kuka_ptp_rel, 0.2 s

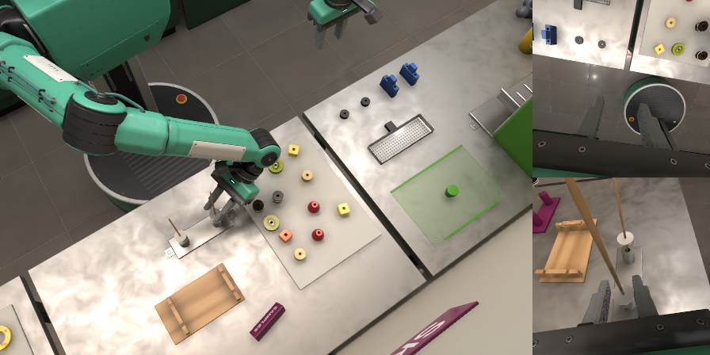R joints 108 -8 -133 74 -78 100 155, 616 -63 883, 6 -76 -64, -100 -8 0, 30. L joints 124 61 -101 103 111 -105 -142, 521 359 1124, 0 0 -100, -10 -100 0, 45. Torso joints 554. Base. Camera 956 -197 1936, -29 26 -92, 63 78 2

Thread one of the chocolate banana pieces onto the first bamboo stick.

R: PTP_REL {A1 -0.26, A2 -1.88, A3 0.73, A4 -2.52, A5 0.67, A6 1.26, A7 -0.72}
L: PTP_REL {A1 -0.14, A2 -0.03, A3 0.01, A4 0.18, A5 -0.02, A6 0.17, A7 0.18}
